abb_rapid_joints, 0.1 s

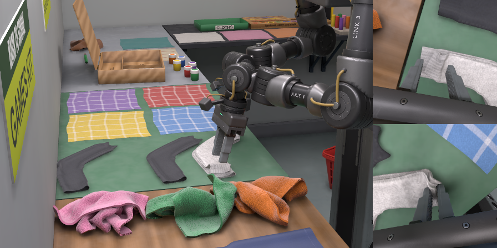R joints -24 6 -21 113 2 -81 64, 253 -153 815, 10 10 -99, -69 -71 -14, 11. L joints 7 15 -62 106 27 -90 42, 353 84 855, 25 2 -97, 10 -99 1, 40. Torso joints 931. Base. Camera 705 1404 1437, -18 -92 -34, -98 20 -1
T_ROB_R: MoveAbsJ [-23.9,5.5,-20.9,113.1,1.8,-81.3,63.8], vmax, fine, tool0;
T_ROB_R: g_MoveTo 11.2;
T_ROB_L: MoveAbsJ [7.1,15.0,-62.0,106.0,27.0,-90.4,41.8], vmax, fine, tool0;
T_ROB_L: g_MoveTo 40.5;
Set_torso [930.6];
Set_base [0.0,0.0,0.0];

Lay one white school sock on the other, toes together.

T_ROB_R: MoveAbsJ [-23.2,5.7,-21.6,112.7,2.1,-81.6,64.2], vmax, fine, tool0;
T_ROB_R: g_MoveTo 7.2;
T_ROB_L: MoveAbsJ [7.1,15.0,-61.9,105.9,27.0,-90.4,41.8], vmax, fine, tool0;
